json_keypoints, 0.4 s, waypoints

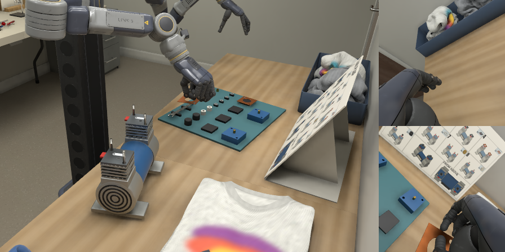R 487 -246 940, 0 0 -100, 100 2 0, 2, tips 18 34 107, 18 57 108, 7 45 63, -10 43 55, -22 42 51. L 374 447 974, 0 0 -100, -97 -26 0, 96, tips 15 12 123, 21 -106 124, 4 -106 125, -13 -107 122, -28 -104 102. Base. Camera 847 -1200 1425, -32 81 -49, 92 40 5
{"right": {"points": [487.1, -245.4, 1060.3, 475.9, -245.8, 940.3, 498.3, -245.5, 940.3], "thumb": [17.6, 33.6, 106.6], "index": [18.4, 57.2, 107.9], "middle": [6.6, 44.8, 63.2], "ring": [-10.0, 43.4, 55.4], "little": [-22.0, 42.1, 50.6]}, "left": {"points": [373.5, 447.3, 1094.4, 317.7, 432.2, 974.3, 429.8, 462.2, 974.5], "thumb": [15.1, 12.0, 123.1], "index": [21.1, -105.7, 124.2], "middle": [4.0, -106.2, 125.3], "ring": [-12.5, -106.9, 121.5], "little": [-28.1, -104.4, 102.2]}, "base": [0.0, 0.0, 0.000]}

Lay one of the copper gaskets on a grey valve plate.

{"right": {"points": [441.4, -387.4, 1121.6, 431.3, -389.9, 1001.5, 452.1, -385.7, 1001.6], "thumb": [17.6, 39.3, 103.2], "index": [19.7, 50.1, 104.0], "middle": [6.6, 44.9, 63.1], "ring": [-10.1, 43.7, 55.3], "little": [-21.5, 41.7, 51.1]}, "left": {"points": [373.6, 447.2, 1094.6, 317.8, 432.1, 974.6, 429.8, 462.1, 974.7]}, "base": [-0.1, 0.0, 0.000]}
